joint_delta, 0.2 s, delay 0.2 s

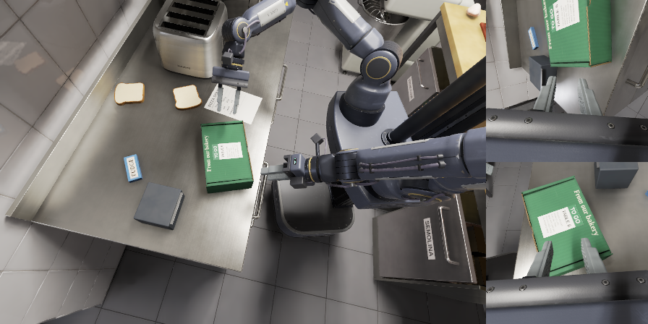R joints 37 61 67 83 143 -54 -55, 575 -83 178, 13 69 -71, 98 -18 1, 40. L joints -19 19 -12 138 12 -26 63, 462 144 167, 76 -18 -63, -61 14 -78, 30. Torso joints 576. Base. Camera 597 381 783, -9 -41 -91, -100 6 7

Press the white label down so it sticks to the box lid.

done
